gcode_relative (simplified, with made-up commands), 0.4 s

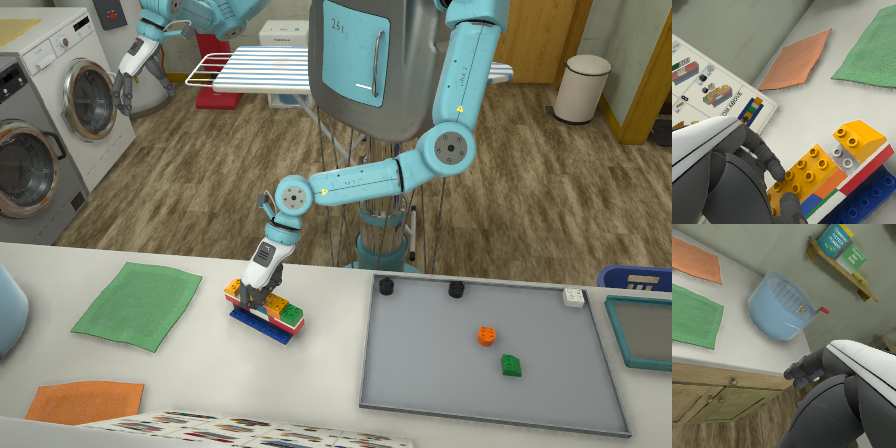R 475 -309 282, 0 0 -100, 100 0 0, 96, tips 15 -12 123, 21 106 124, 4 106 125. L 555 196 72, 1 0 -100, -97 -23 -1, 8, tips 18 -31 106, 18 -62 107, 7 -45 63. Base. Camera 823 729 794, -48 -56 -68, -73 68 -5

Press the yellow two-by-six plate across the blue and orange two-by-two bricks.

T2 G91 G1 X3.1 Y-0.8 Z15.6 A-0.4 B-0.9 C0.0 S10.8
T2 M100 (thumb) -0.4 11.9 3.9
T2 M100 (index) -1.9 -13.2 3.3
